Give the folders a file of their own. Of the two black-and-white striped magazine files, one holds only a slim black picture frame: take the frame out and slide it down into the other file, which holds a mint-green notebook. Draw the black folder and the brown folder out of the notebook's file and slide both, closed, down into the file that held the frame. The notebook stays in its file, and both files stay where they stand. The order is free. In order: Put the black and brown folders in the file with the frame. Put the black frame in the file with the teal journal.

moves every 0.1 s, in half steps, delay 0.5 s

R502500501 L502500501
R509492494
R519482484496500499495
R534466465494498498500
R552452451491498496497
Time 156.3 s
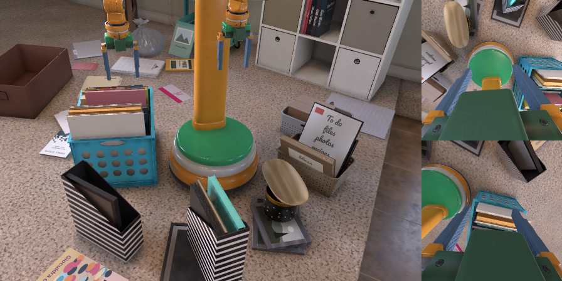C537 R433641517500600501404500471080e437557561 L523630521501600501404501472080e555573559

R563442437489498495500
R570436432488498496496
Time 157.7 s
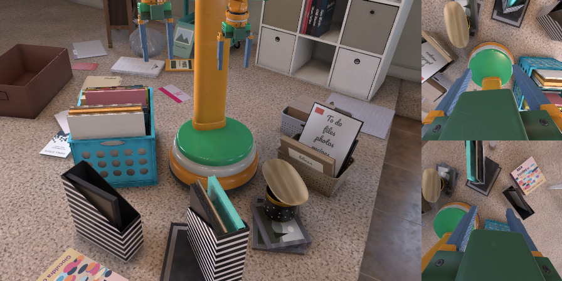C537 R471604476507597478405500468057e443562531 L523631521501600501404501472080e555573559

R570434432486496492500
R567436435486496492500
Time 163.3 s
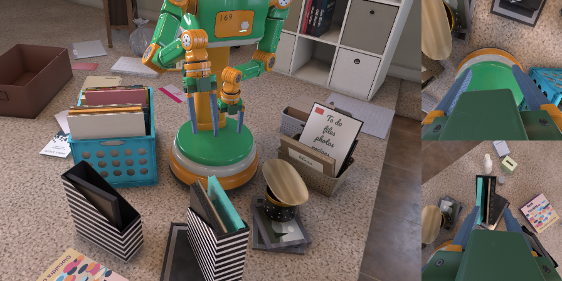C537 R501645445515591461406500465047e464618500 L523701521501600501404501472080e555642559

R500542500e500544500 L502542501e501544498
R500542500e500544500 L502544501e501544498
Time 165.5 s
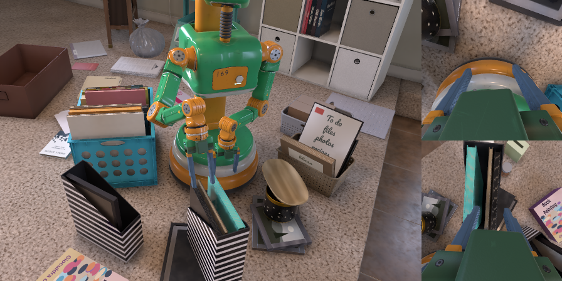C537 R501693445515591461406500465047e464665500 L523748521501600501404501472080e555690559

R503528492502494501500
R505540486
R506546485502496501500
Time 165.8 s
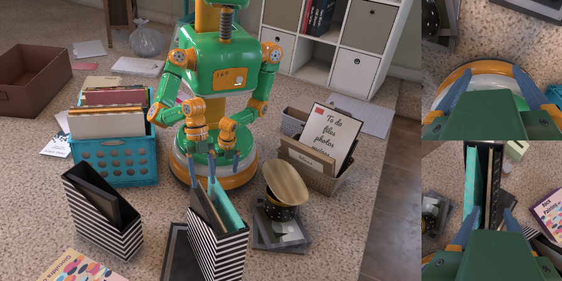C537 R502693445515591461406500465047e464666500 L523748521501600501404501472080e555691559

R507548483500498500500
R508548481
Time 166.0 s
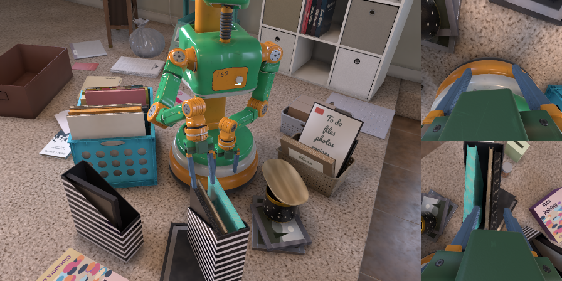C537 R502693444515591461406500465047e464666500 L523748521501600501404501472080e555691559

R508546481
R507544483
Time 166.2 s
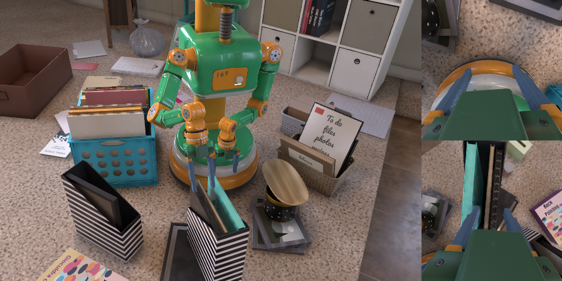C537 R502698443515591462407500462047e465667501 L523748521501600501404501472080e555691559

R505534486
R507522490498500499460
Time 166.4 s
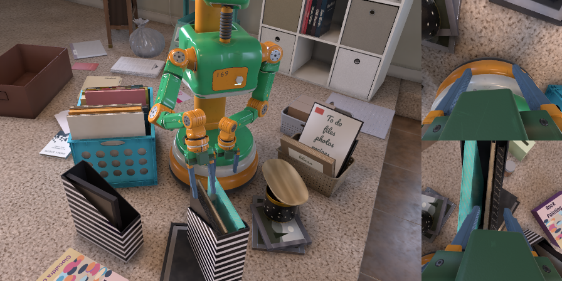C537 R503702442516592463408500461047e465667501 L523748521501600501404501472080e555691559

R503510495498500499460
R501500498500500500460
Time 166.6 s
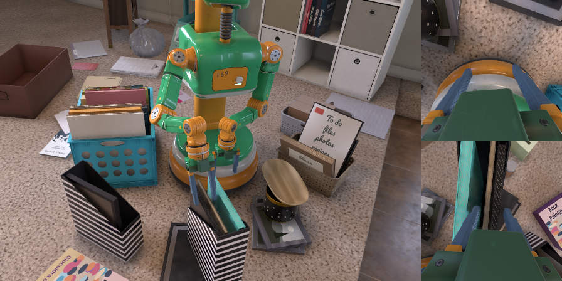C537 R504708439516592463408500462047e467669501 L523748521501600501404501472080e555691559

R502496501500500500474
hold
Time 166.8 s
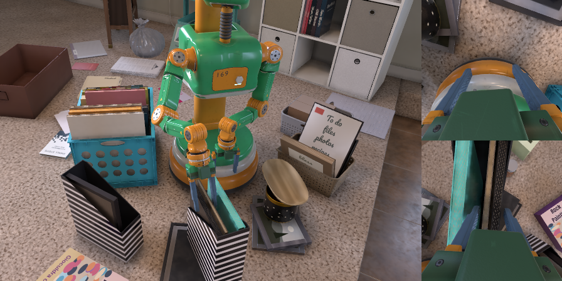C537 R504711438516592463408500462047e468669501 L523748521501600501404501472080e555691559

hold
hold
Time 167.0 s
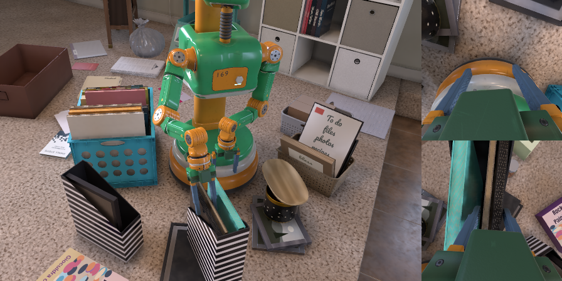C537 R505713437516591463408500462032e469669501 L523748521501600501404501472080e555691559

hold
hold
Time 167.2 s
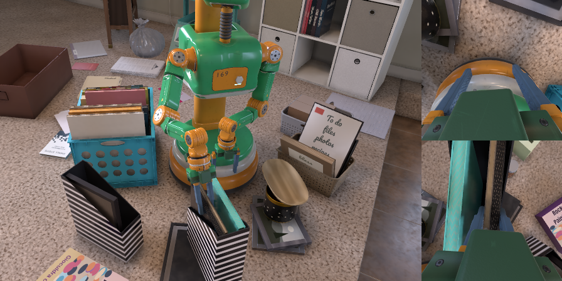C537 R505713436516591463408500462025e469669501 L523748521501600501404501472080e555691559

hold
hold
hold
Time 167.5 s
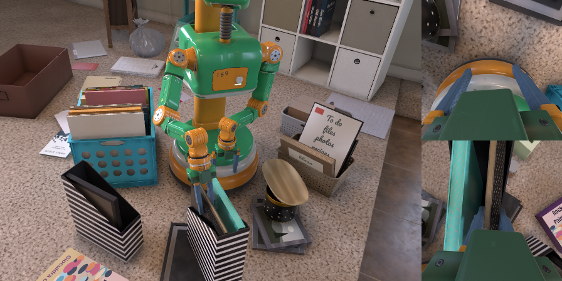C537 R505713436516591463408500462025e469669501 L523748521501600501404501472080e555691559

R500478503
R500458503
R503436502
R502426504
R502414504
R502406504495500497500
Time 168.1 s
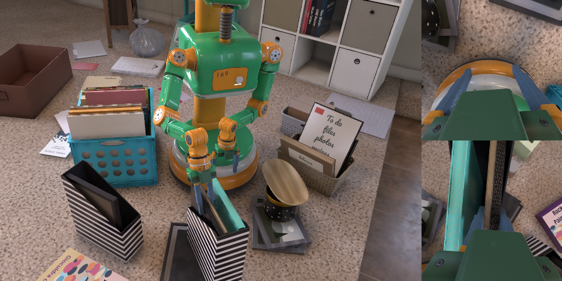C537 R505713437516591463408500462025e469669501 L523748521501600501404501472080e555691559

R504398505
R503390507495500497500
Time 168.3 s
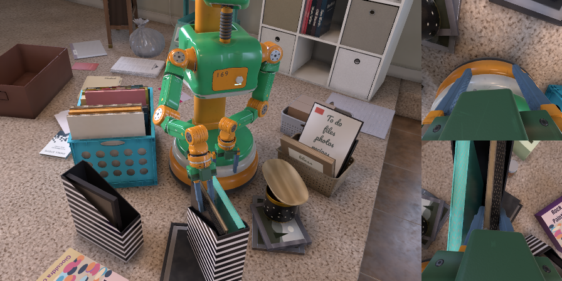C537 R505708437516592464408500462025e469666500 L523748521501600501404501472080e555691559

R503384509495500497500e499436480
R501380513493500495500e488424482
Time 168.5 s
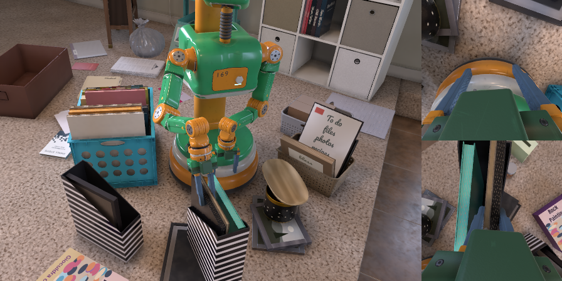C537 R505700437516592464408500462025e470663498 L523748521501600501404501472080e555691559

R496378517e482412487
R492380519495500497500e482412495 Le498500499
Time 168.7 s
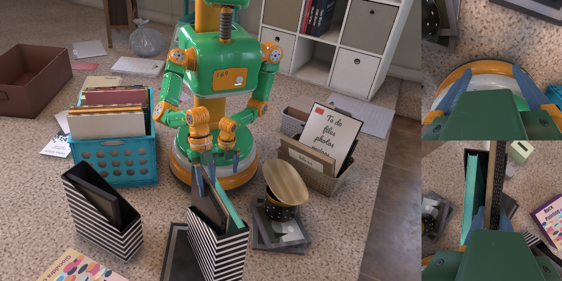C537 R505693438516592463408501461025e470661497 L523748521501600501404501472080e555691559

R486382524495500494500e479410502
R481386528495504494500e474416513
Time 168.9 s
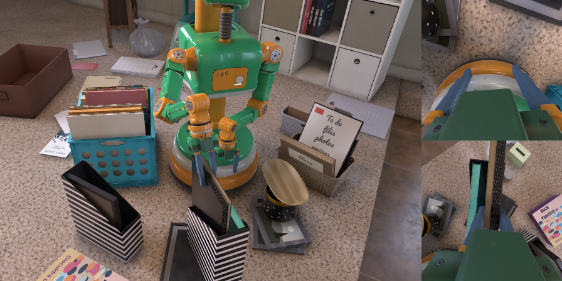C537 R505679439517591463408501461025e471652493 L523748521501600501404501472080e555691559

R469392534493516495500e468414522
R461406539493532495500e462418530
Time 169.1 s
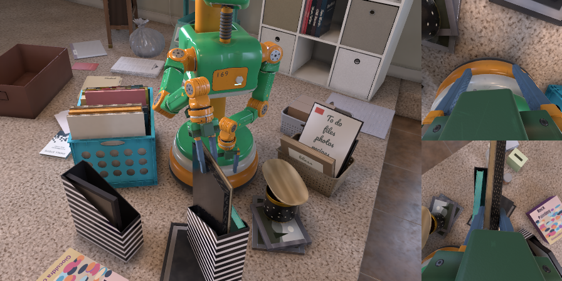C537 R505667440518591462408502461025e469643492 L523748521501600501404501472080e555691559

R454428538495548494500e459430535
R453450536496558495500e465442536
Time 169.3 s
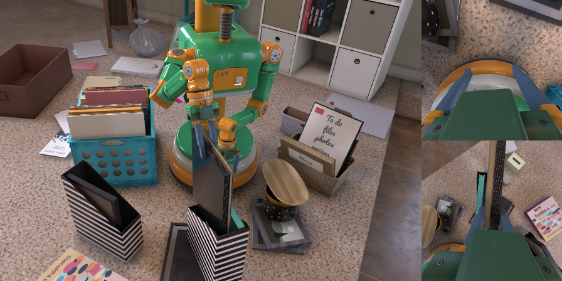C537 R504655442519590462408503461025e468634492 L523748521501600501404501472080e555691559

R456468532498562496500e476450534
R461478529498562496500e485456531
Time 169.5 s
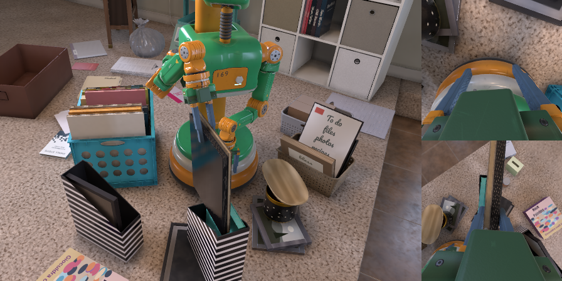C537 R502643445520590461407504463025e465625494 L523748521501600501404501472080e555691559

R463484525497562498500e491460530
R462490523498562499500e498464528
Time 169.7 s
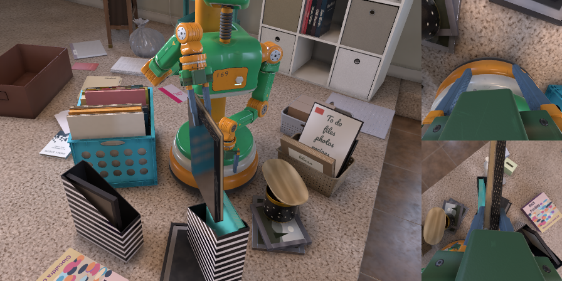C537 R499636448517589458404505472025e463620496 L523748521501600501404501472080e555691559

R464498521500560497500e500470524
R463506518498560499500e501476520
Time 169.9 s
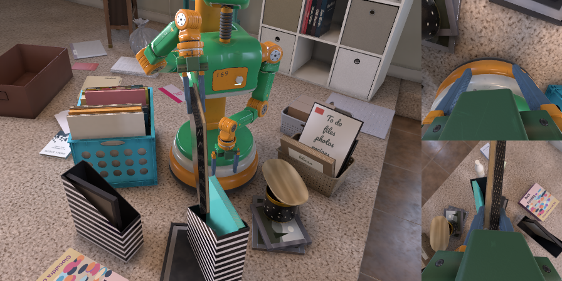C537 R494631452509588454400506493025e459614500 L523748521501600501404501472080e555691559

R460512516498560499500e501482516
R458518515498562499500e503488509
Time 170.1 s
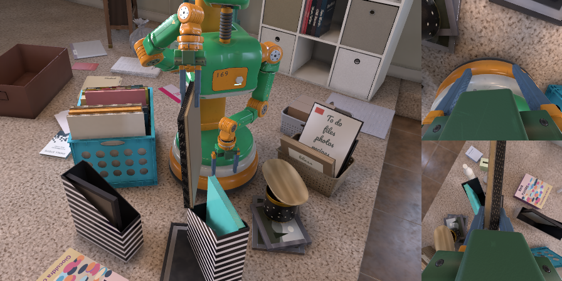C537 R488628455496588453402507521025e458607504 L523748521501600501404501472080e555691559

R458524512498562496500e504494505
R457528509498562499500e503498502
